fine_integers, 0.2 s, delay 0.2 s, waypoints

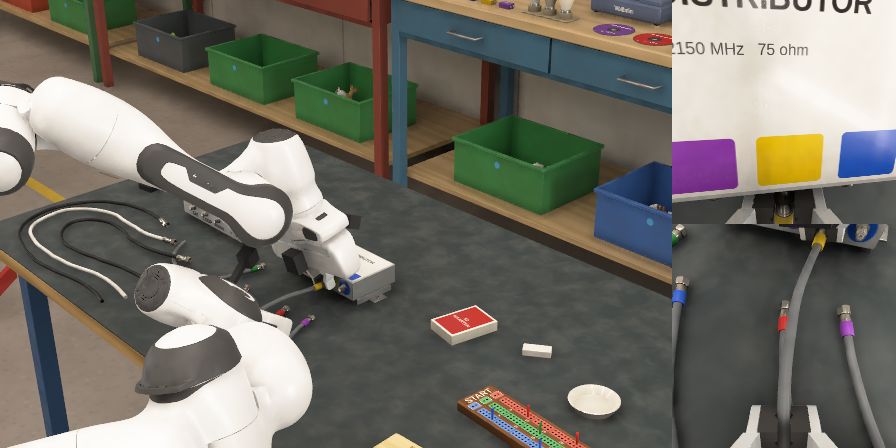R 654 125 36, 69 40 -60, 50 -86 0, 6. L 815 178 38, 23 -10 -97, 21 -97 15, 11. Camera 49 -1336 968, 42 80 -44, 88 -48 -3
65387,12508,3599,-25318,-6798,-12565,633,81518,17766,3847,29807,3397,3333,1068

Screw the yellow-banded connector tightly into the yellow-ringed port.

65375,12571,3599,-25288,-6809,-12602,359,81582,17568,3647,35553,2813,2912,2071
